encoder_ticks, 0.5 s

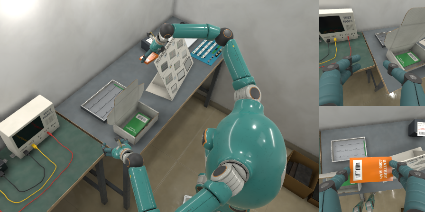R joints 133 72 -105 80 100 -78 140, 612 -331 346, 38 -14 -92, -30 -95 2, 91, tips 0 -57 146, 12 47 147, -12 54 147. L joints 52 70 -29 116 60 -47 113, 582 194 209, 71 -46 -54, -55 -83 -1, 51, tips 0 35 146, 12 -34 146, -12 -34 146. Torso joints 455. Base. Camera 199 844 1386, 17 -63 -76, -93 -36 9
3558,2870,859,2963,3187,1160,3637,91,0,-57,146,12,47,147,-12,54,147,2637,2843,1722,3372,2733,1508,3329,51,0,35,146,12,-34,146,-12,-34,146,455,0,0,2048

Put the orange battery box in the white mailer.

3557,2869,858,2960,3188,1160,3635,76,0,-44,147,12,40,147,-12,40,147,2638,2842,1721,3371,2732,1507,3329,52,0,34,145,12,-34,146,-12,-34,146,455,-27,41,1920
